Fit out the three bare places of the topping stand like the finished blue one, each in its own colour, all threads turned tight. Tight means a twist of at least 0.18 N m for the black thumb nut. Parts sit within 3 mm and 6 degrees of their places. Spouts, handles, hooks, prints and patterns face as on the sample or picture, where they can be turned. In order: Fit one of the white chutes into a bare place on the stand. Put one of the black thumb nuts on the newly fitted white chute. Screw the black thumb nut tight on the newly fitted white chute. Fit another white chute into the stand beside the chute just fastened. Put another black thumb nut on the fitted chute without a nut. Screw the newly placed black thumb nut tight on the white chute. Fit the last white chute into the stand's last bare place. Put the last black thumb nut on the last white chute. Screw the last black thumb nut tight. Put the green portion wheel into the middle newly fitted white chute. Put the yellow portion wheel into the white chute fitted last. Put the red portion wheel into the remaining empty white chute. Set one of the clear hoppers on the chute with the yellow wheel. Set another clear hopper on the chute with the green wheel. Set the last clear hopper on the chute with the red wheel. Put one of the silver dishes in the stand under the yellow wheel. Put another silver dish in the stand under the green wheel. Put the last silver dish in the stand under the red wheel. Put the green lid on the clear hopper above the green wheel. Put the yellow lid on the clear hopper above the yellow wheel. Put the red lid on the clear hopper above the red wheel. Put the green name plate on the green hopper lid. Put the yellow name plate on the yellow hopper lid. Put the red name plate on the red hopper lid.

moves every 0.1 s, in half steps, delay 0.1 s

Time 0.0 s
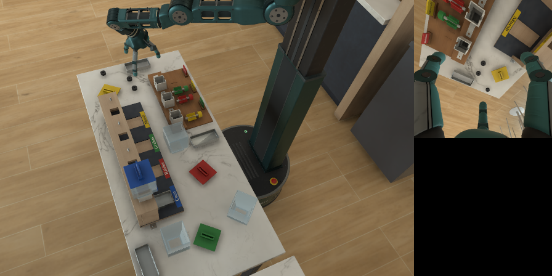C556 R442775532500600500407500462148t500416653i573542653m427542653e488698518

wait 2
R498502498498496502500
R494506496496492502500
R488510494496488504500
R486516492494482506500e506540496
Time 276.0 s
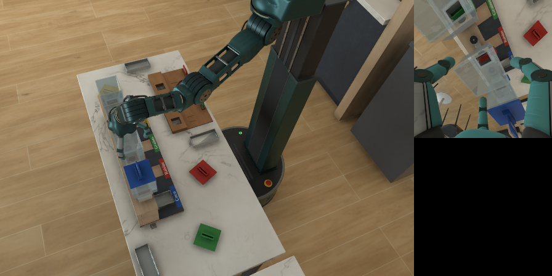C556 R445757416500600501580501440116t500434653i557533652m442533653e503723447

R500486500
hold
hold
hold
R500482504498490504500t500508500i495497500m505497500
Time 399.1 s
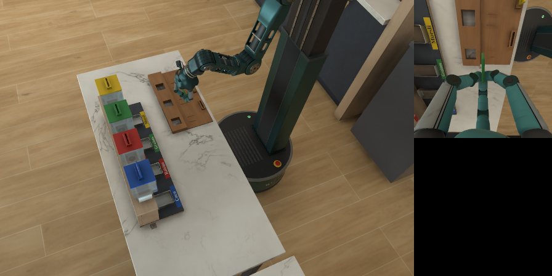C556 R490786489500600500600500490000t500491651i508504652m493504651e554762520

R441426441
R441426441498498500500
R443428443i470482473m528484476
R447432447500498502500
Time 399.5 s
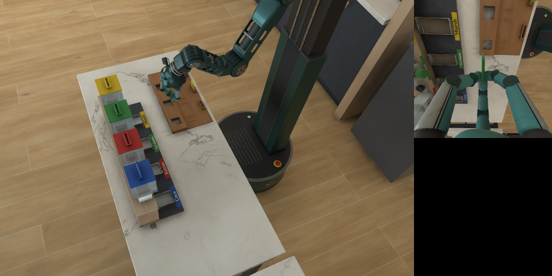C556 R479772478500600500600500491000t500491651i508504652m493504651e538750507

R458448460
R472464472
R486480486
hold
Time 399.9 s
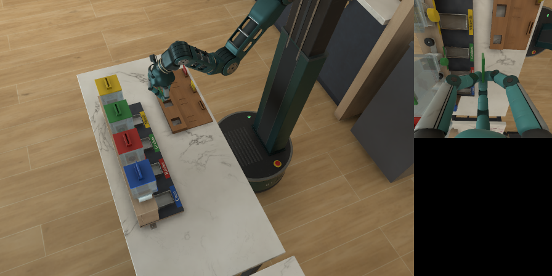C556 R471762470500600500600500492000t500491651i508504652m493504651e531742501

hold
B501500500
Ri470481473 B510500500
Ri470481473 B525500500
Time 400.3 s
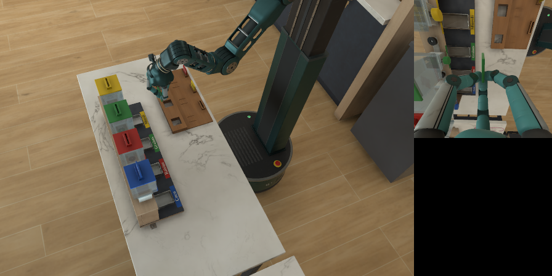C556 R470761470499600500600501492000t500491651i508504652m493504651e530742501

Ri470481473 B539500500
Ri470481473 B544500500
Ri470481473m528484477 B539500500
Ri470481473 B525500500
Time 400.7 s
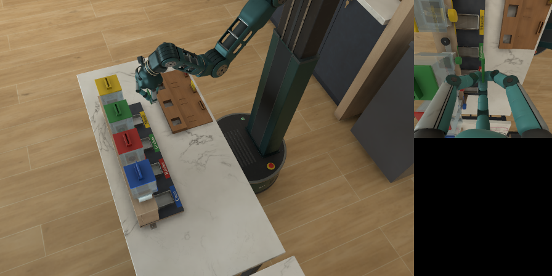C556 R453763463500600500600500492000t500491651i508504652m493504651e515742494

Ri470481473
Ri470481473
Ri470481473
Ri470481473
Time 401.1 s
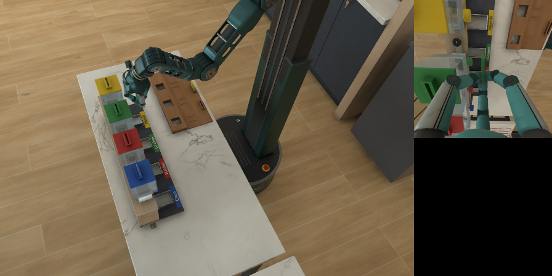C556 R453761463499600500600501492000t500491651i508504652m493504651e513742493

Ri470481473
Ri470481473
Ri470481473
Ri470481473
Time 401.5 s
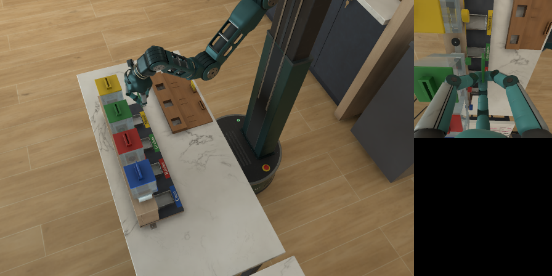C556 R451762462500600500600500492000t500491651i508504652m493504651e513742493

Ri470481473
Ri470481473
R496500498i470481473
R488488490t501523484i470481473
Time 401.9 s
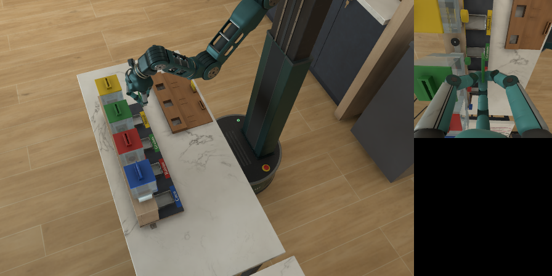C556 R452761462499600500600501492000t500491651i508504652m493504651e513742493

R482472482t501523484i470480472
R472450472500502500500t501523484i470480472
R462438462t501523484i470480472
R452438452500502500500t501523484i470480472
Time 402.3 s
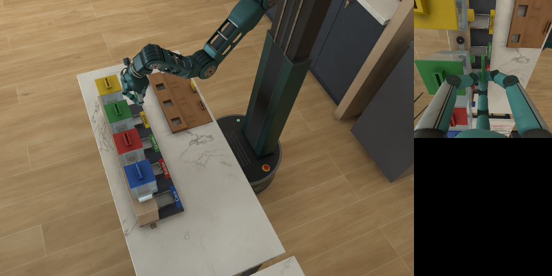C556 R447754458500600500600500491000t500491651i508504652m493504651e507732488

R449448447502502500500t501523484i471480472
R450458450t501523484i471480472m527484477
R454468456i471480472
R466488468498502502500t501523485i471480473
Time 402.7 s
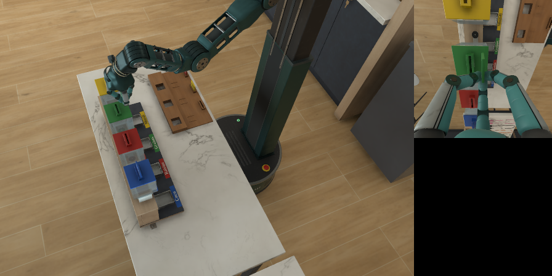C556 R436743446500600502600500490000t500491651i507504652m493504651e500714480

R480506480t501523485i471480473
R490518492t501523485i471480473
R496518498500500500500i471480473
R500512500i471480473
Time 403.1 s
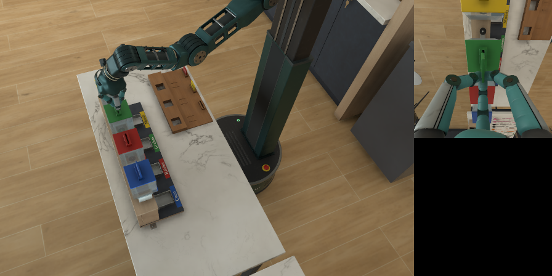C556 R433745443500600501599500489000t500491651i507504652m493504651e499710480

Ri471480473
R500500500i471480473
Ri471480473
Ri471480473
R500502502i471480473
